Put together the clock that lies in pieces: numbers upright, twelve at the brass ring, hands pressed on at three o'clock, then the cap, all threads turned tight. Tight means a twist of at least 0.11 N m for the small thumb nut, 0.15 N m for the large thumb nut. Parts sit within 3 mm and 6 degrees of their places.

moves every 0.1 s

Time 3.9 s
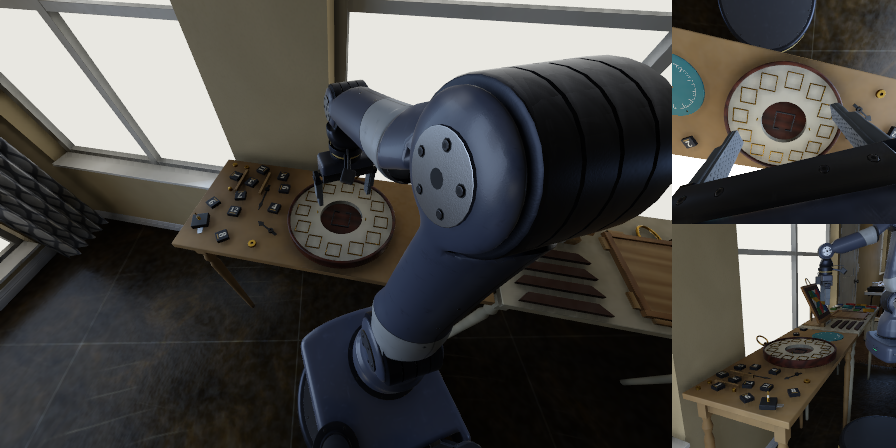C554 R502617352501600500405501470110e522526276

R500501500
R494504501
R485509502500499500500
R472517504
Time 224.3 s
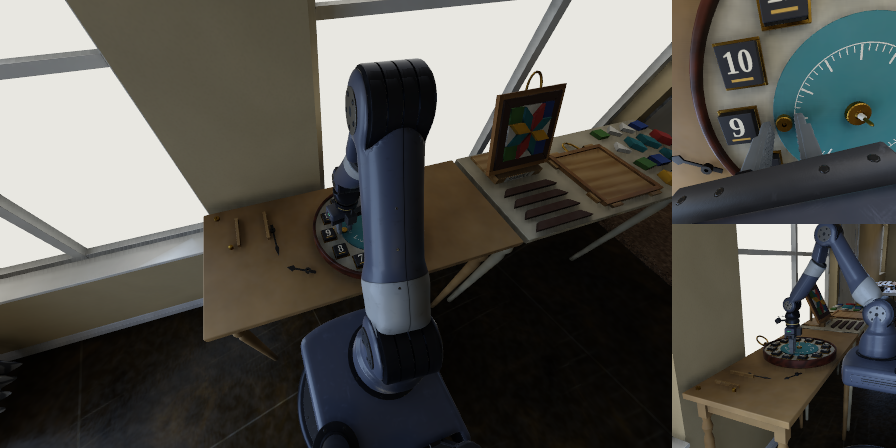C554 R510674369500600500588500548027e518543326

R501501500500453500500
R501501500500442500500
R500501500500442500500
R500501500500441500500
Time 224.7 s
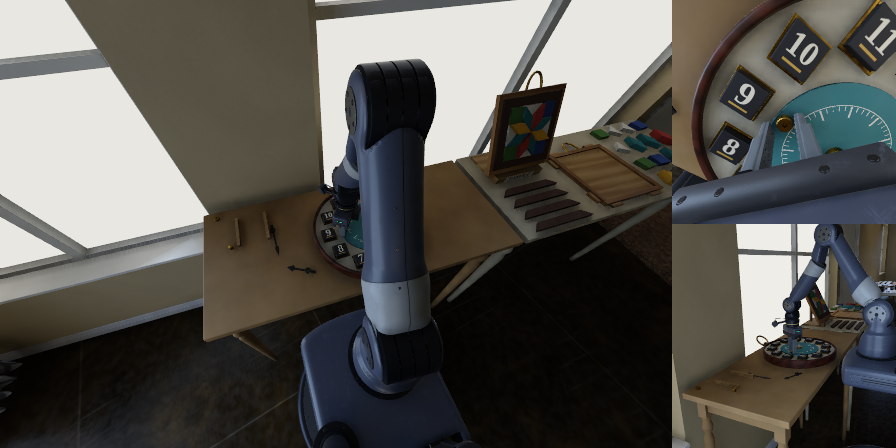C554 R510674369500600500532500595027e518543326

R500501500500441500500
R500501500501441500500
R500501500501441500500
R500500499500441500500
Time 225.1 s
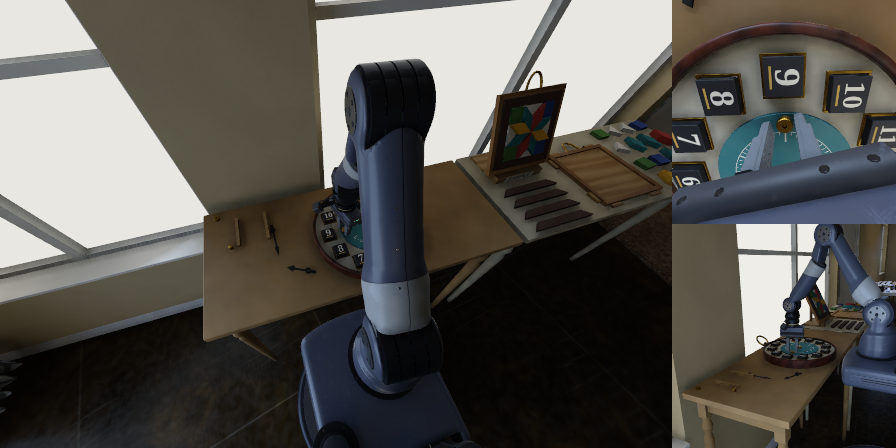C554 R510674369501600501446500584027e518543326

R500500499500441500500
R500501500500441500500
R501501500500442500500
R501501500500442500500
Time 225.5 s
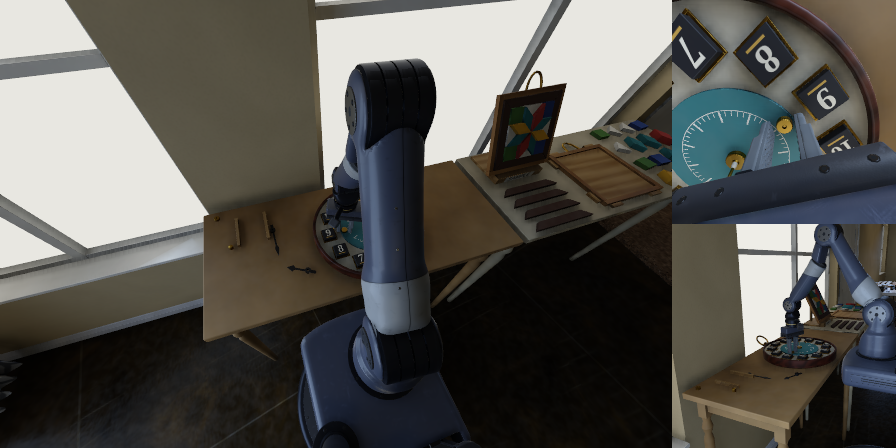C554 R510674369500600500400500499027e518543326

R500501500500441500500
R500501500500441500500
R500501499500440500500
R500501500500441500500
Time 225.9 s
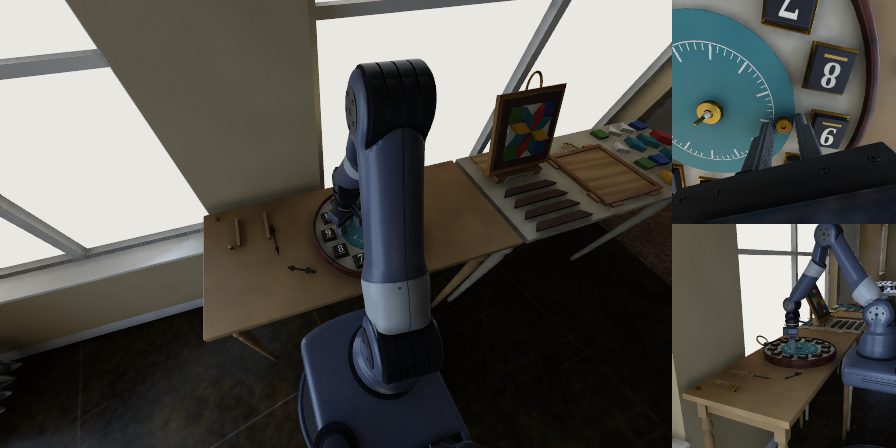C554 R510674369500600500438500421027e518543326

R500501500501440500500
R501501500501441500500
R501500499500442500500
R500500500500440500500
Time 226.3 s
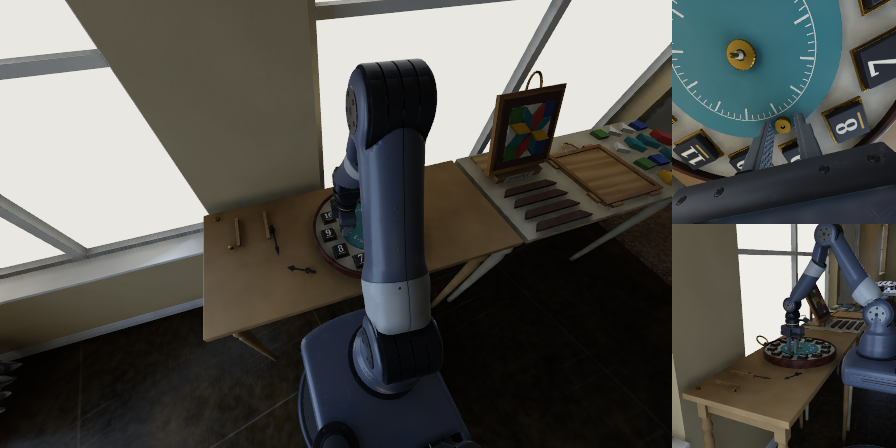C554 R510674369500600500522500402027e518543326

R500501500501441500500
R500501500501440500500
R500501499500440500500
R500501500500441500500
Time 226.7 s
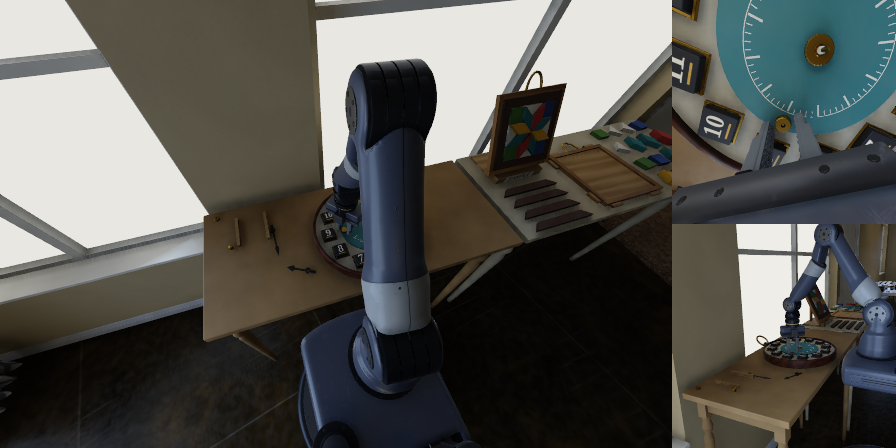C554 R510674369500600500590500456027e518543326

R500501500500445500473
R501501500500465500500
hold
hold
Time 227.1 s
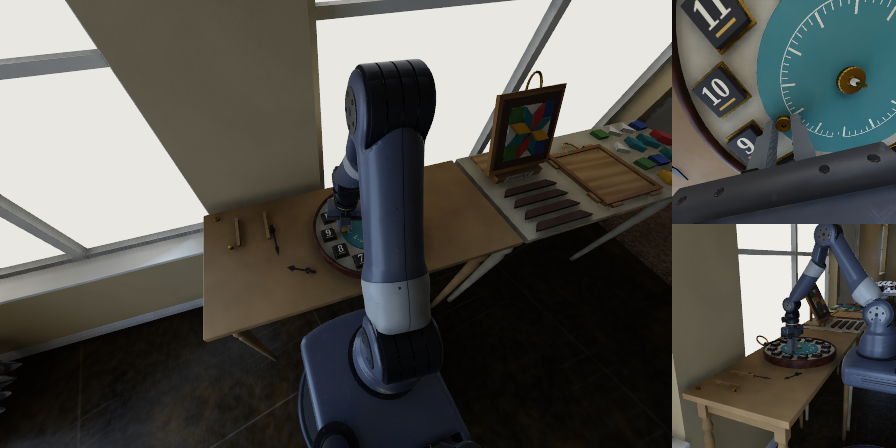C554 R510674369500600499600500497019e518543326

R500501500501504500500
R500501500500525500500
R500501500500547500500
R501501500500557500500
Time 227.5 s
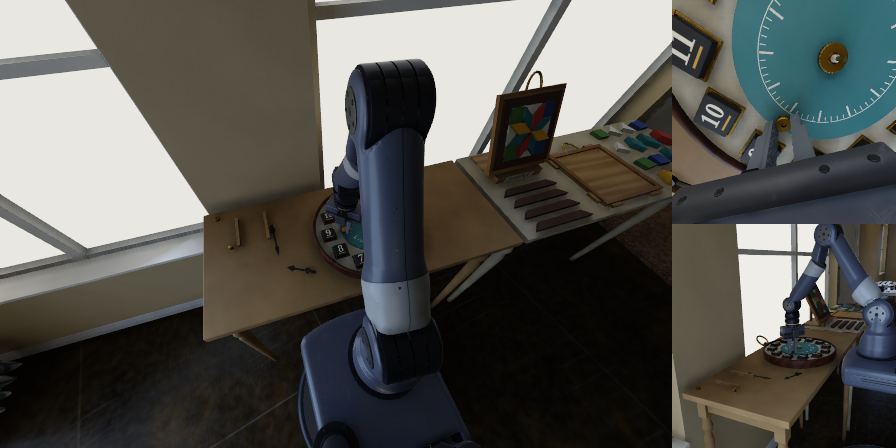C554 R510674369500600500588500452018e518543326

R501501500500560500500
R501501499500559500500
R501501499500559500500
R501501499499559500500
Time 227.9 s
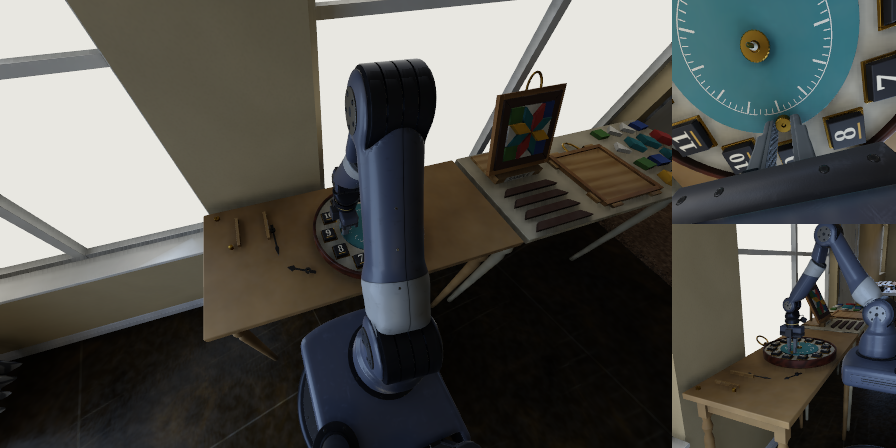C554 R509674369500600501517501401018e518543326

R501501499499559500500
R501501499499560500500
R501500499499560500500
R501500498499559500500
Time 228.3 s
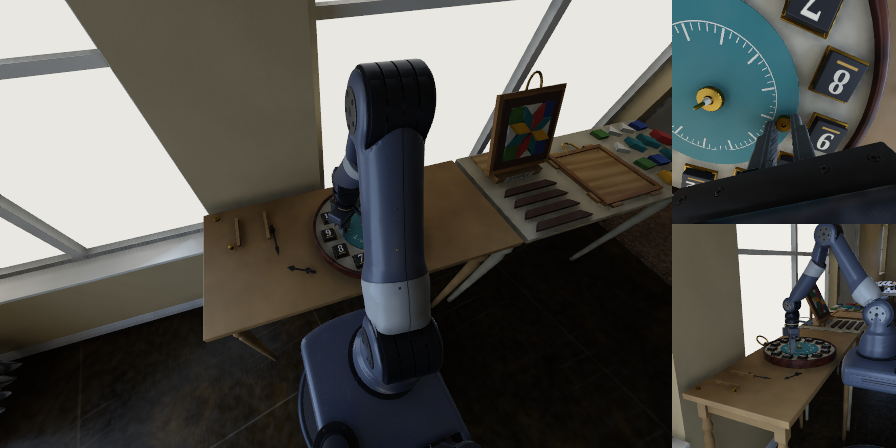C554 R509674370500600501433501426018e518543326

R501500498499559500500
R501500498499559500500
R501500498499559500500
R501500498499559501500
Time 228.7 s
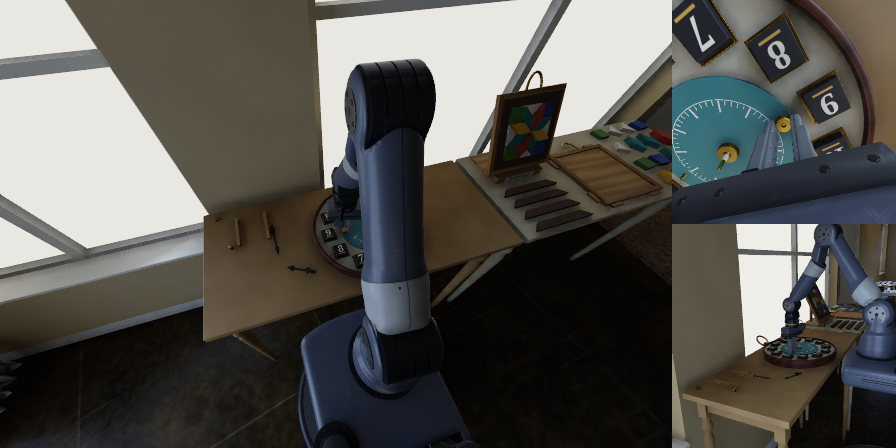C554 R510674370501600501400501505018e518543326

R501500498499559501500
R500500498499560500500
R500500498499560500500
R500500498499559500500
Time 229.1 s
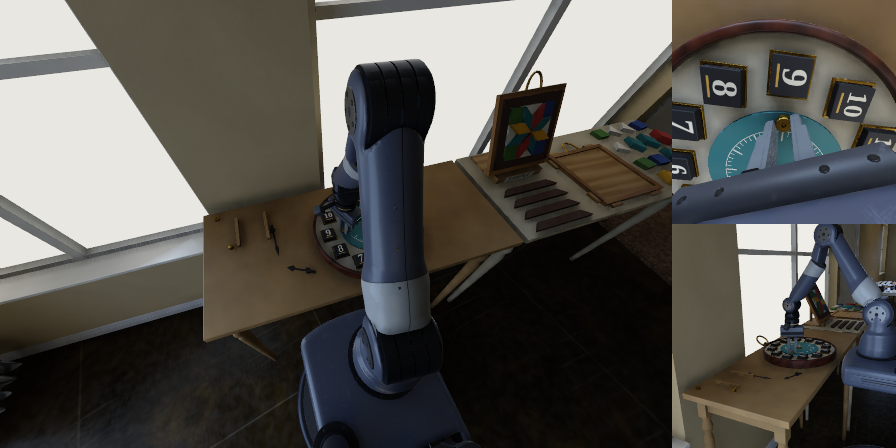C554 R510674369501600500442500582018e518543326

R500500498499559501500
R500500498500558501500
R500500498500559500500
R500500499499560500500
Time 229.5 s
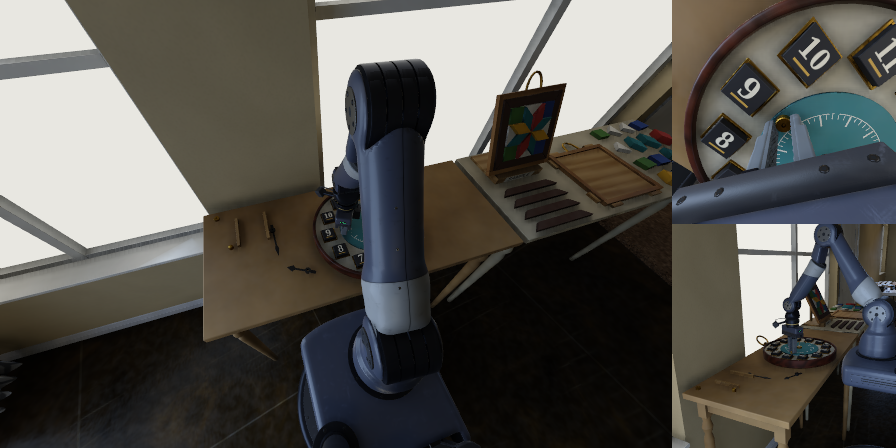C554 R510674369500600500527500596018e518543326

R500500499499559500500
R500500499500560500500
R500500499500556500500
R500500499500535500500
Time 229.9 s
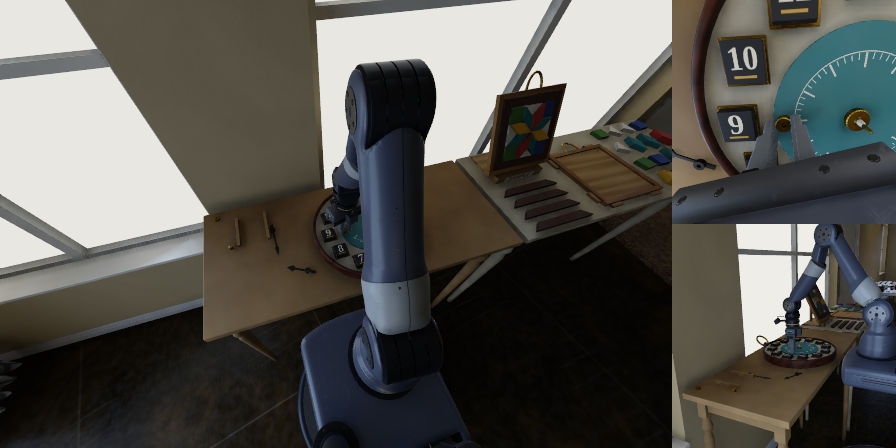C554 R510674369500600500589500545018e518543326

hold
hold
hold
R500500499500500500510
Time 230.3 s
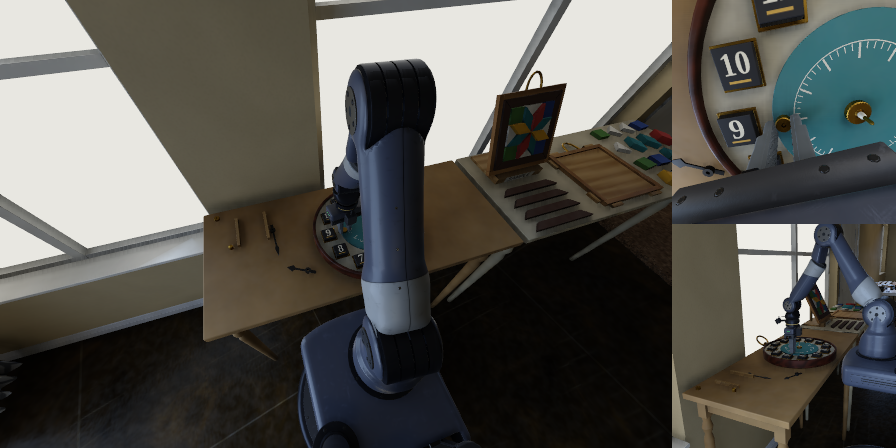C554 R510674369500600500591500542019e518543326

R500500499500500500509
hold
hold
R500501500500488500500
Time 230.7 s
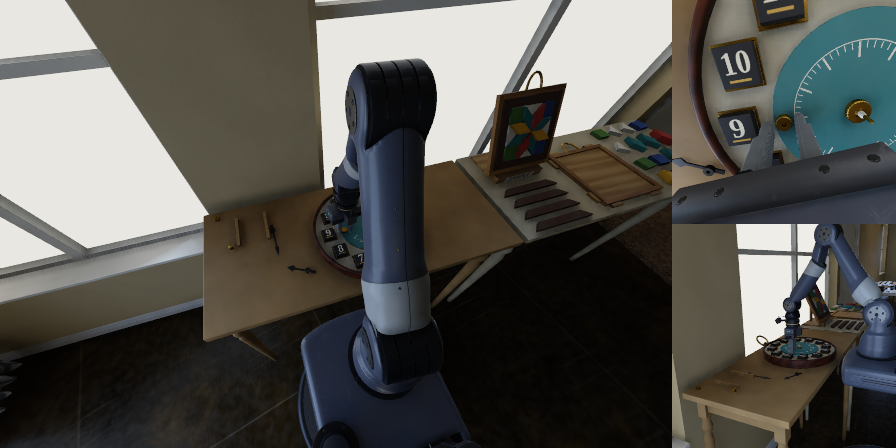C554 R510674369500600500590500543027e518543326

R500501500500466500500
R500501500500451500500
R501501500500447500500
R501501500500446500500
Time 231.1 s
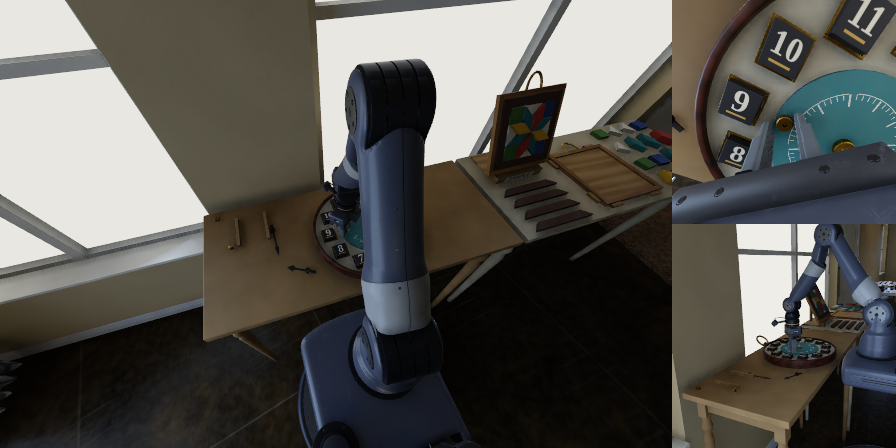C554 R510674369500600500539500592027e518543326

R500501500500445500500
R500501500500446500500
R500501500500446500500
R500501500500446501500
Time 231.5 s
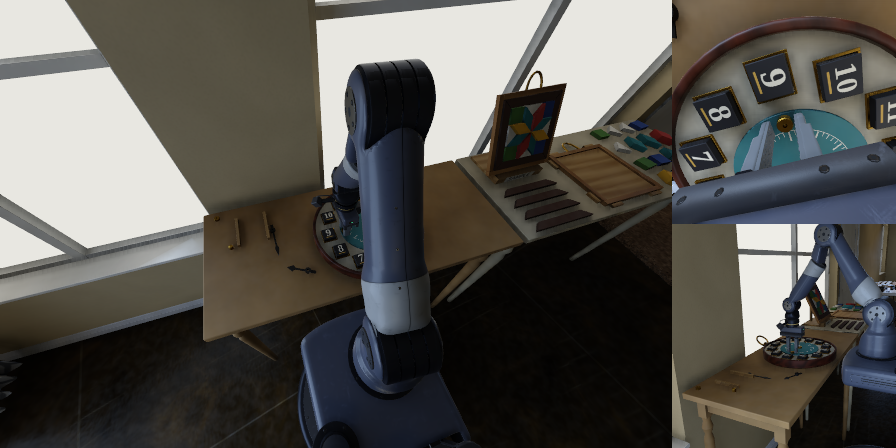C554 R510674369501600500459501591027e518543326

R500501500500446501500
R501501500501447500500
R500501500501446500500
R500501499500445500500
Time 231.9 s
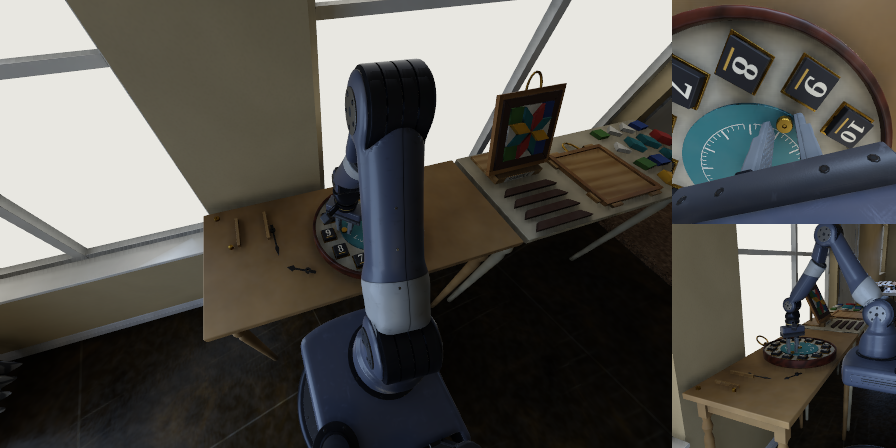C554 R510674369500600500405500532027e518543326

R500501499500446500500
R501501500500446500500
R501501500500445500500
R500501500500459500473
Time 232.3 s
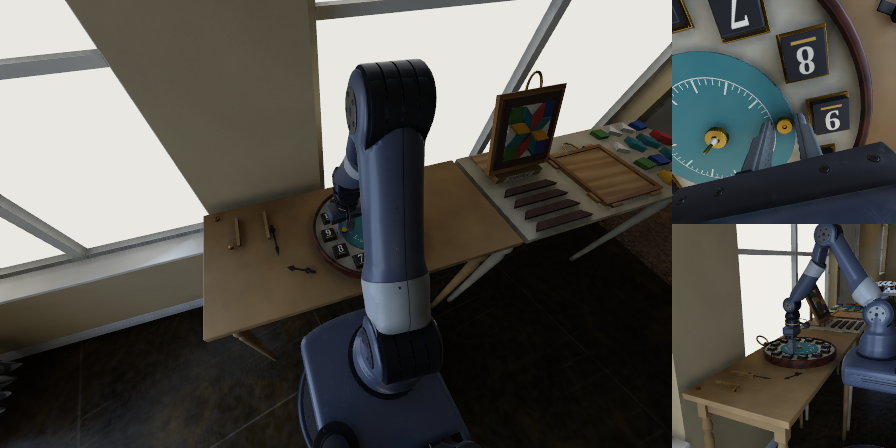C554 R510674369500600500411500455027e518543326

R500501500500480500500
hold
hold
R500501499500513500500
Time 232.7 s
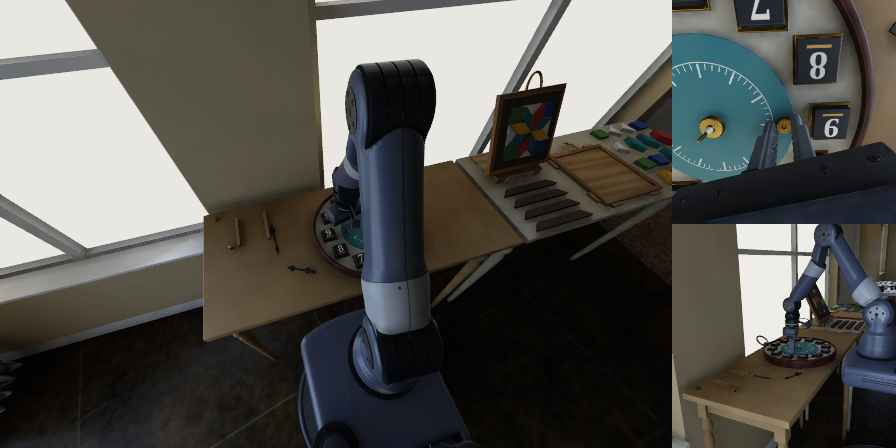C554 R510674369500600500414500448019e518544327

R500501499500536500500
R500501499500552500500
R500500499500555500500
R501500500500557500500
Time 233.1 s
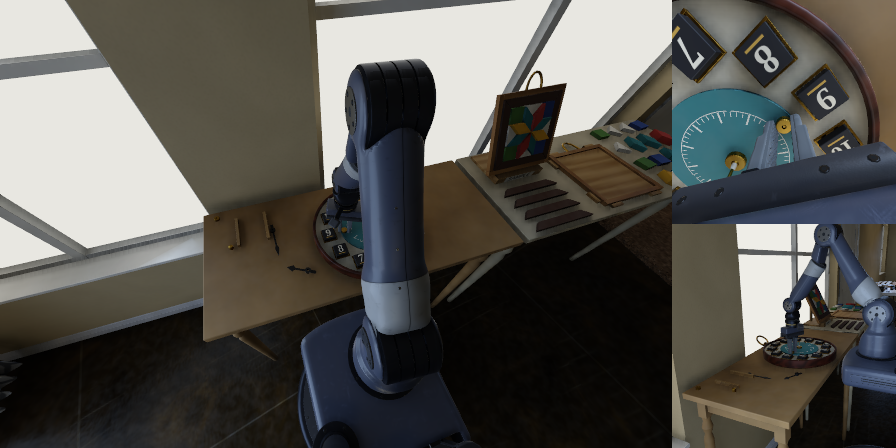C554 R510674369500600500402500521019e518543326

R501500499499557500500
R501500499499557500500
R501500499500557500500
R501500499500557500500
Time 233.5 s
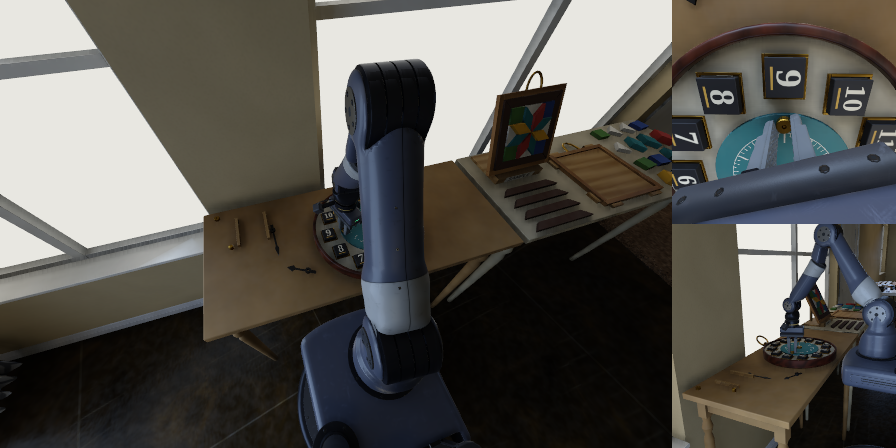C554 R510674369500600500443500582019e518543326

R501500499499558500500
R501500499499557500500
R501500499499556500500
R501500499500544500500
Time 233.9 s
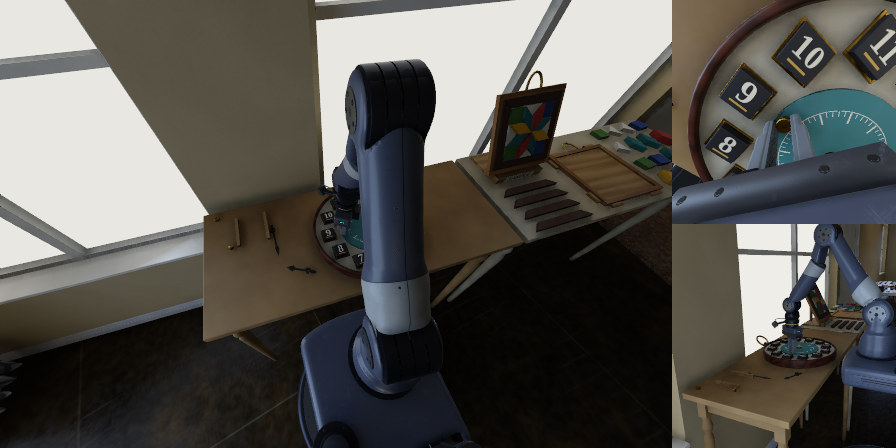C554 R510674369500600500533500594019e518544327

R501500499500523500500
hold
hold
R500500499499501500510
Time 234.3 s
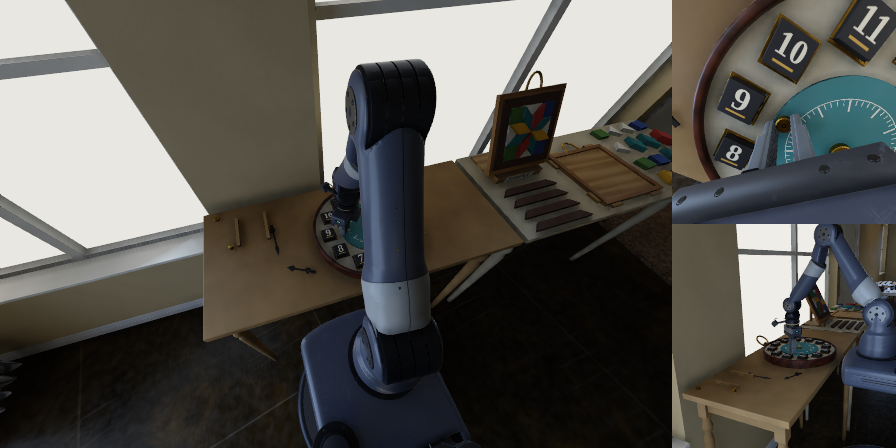C554 R510674369500600500543500590018e518543326

R500500499499501500509
hold
hold
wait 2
R500496500500499500500
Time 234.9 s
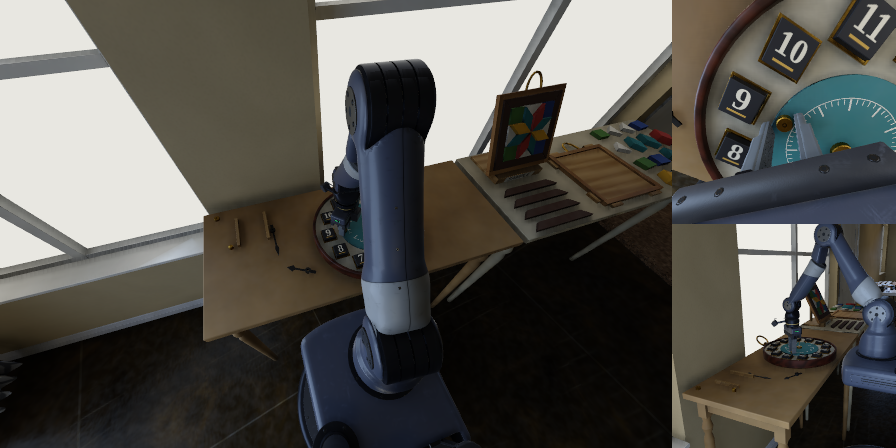C554 R510674369500600499544501590027e518543326

R498491500500497500500
R487488503501490500500
R473489506500480500500
R458494510500469500500
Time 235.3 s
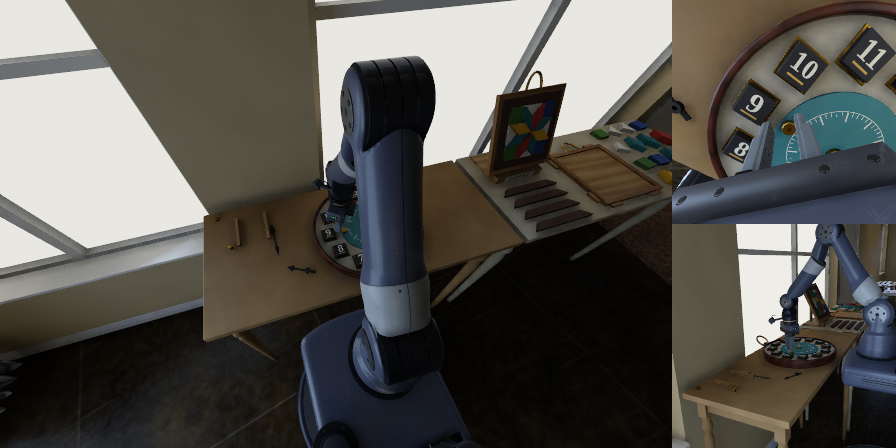C554 R504669371500600500529500596027e516542324

R448499513500460500507
R444502513500457500500
R443503514500456501500
R443504514500456501500
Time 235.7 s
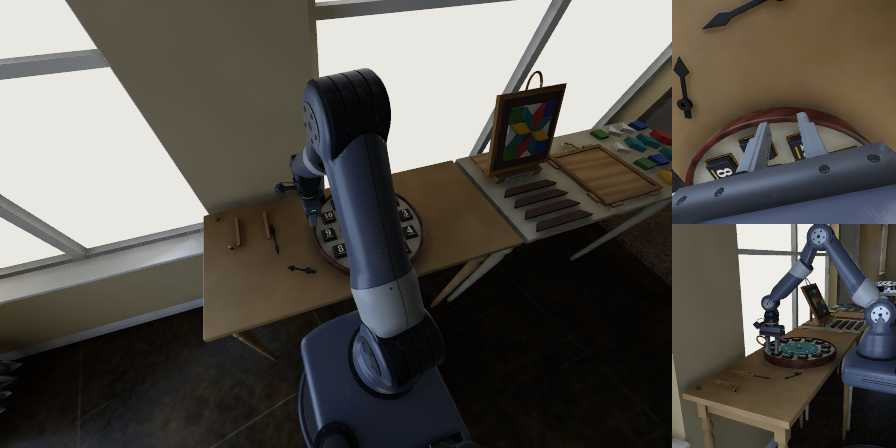C554 R483669376501600500474500597034e503547326

R442505514500456501500
R443506514500456501500
R443507514500456501500
R442507514501456501500
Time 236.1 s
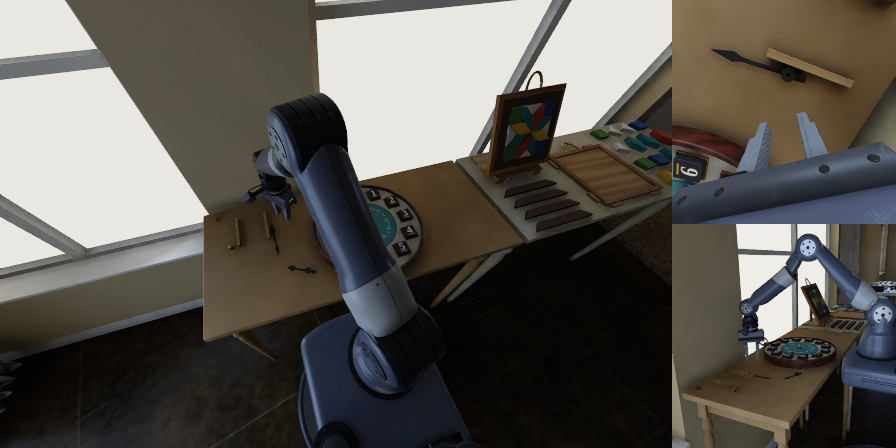C554 R455672383501600499415501552034e490558330

R443507514501456501500
R444507514500457501500
R447507513500458501500
R458505510501467501500
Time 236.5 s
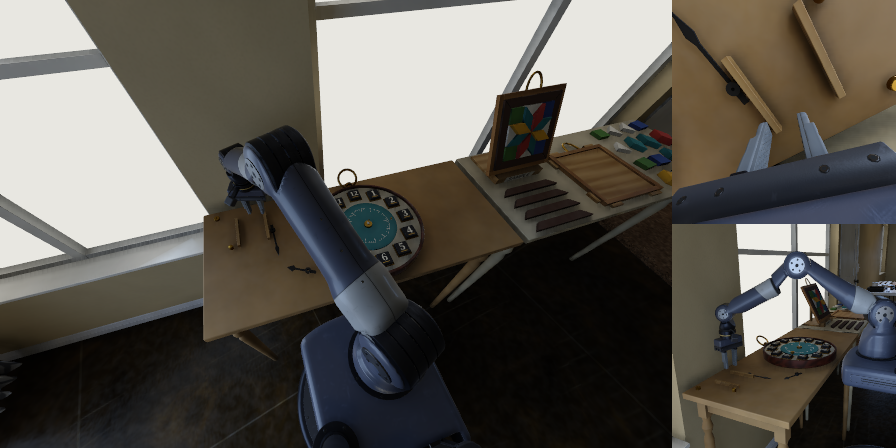C554 R430674389500600500401500489034e477573334

R473503507501479501500
R486502504500489500500
R497501501500497500500
hold
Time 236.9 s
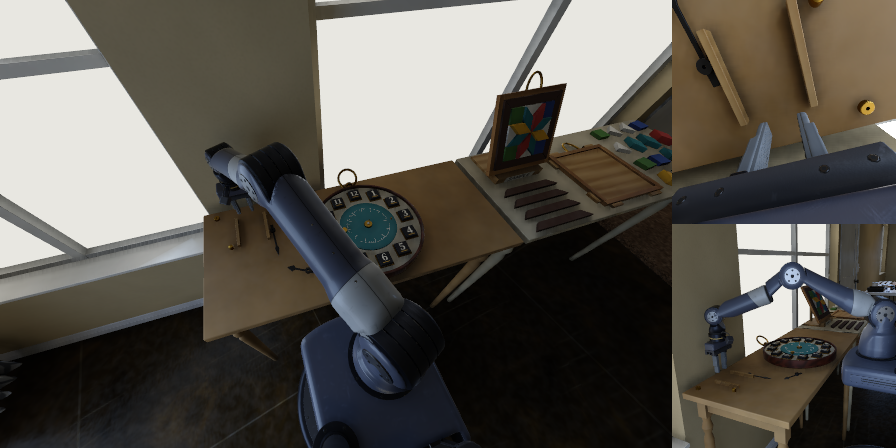C554 R422675391501600500405501470034e473580335

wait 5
R501500500
hold
hold
hold
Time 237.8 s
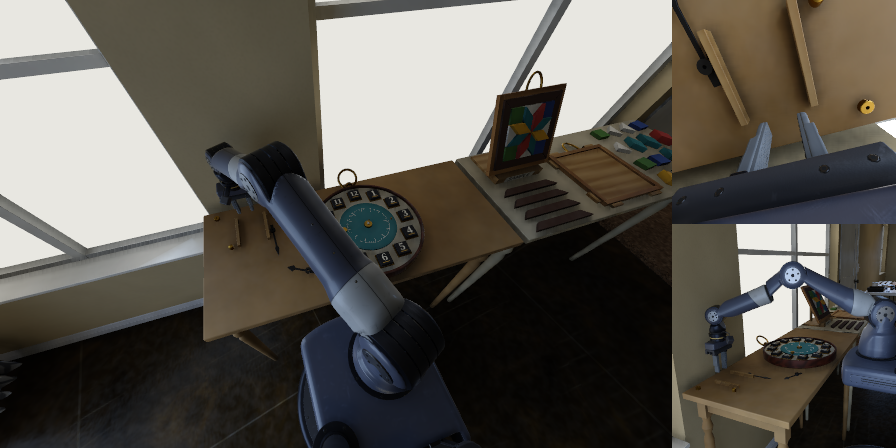C554 R423675391500600500405500470034e473580335

B500504500
B500516500
B499532500
B499545500
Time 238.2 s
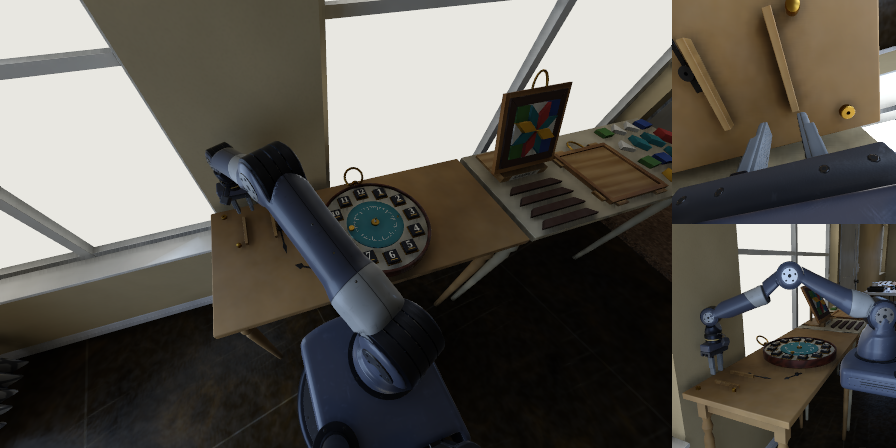C555 R417676387500600500405500470034e470580331

B499550500
B499546499
B499535499
B500521500
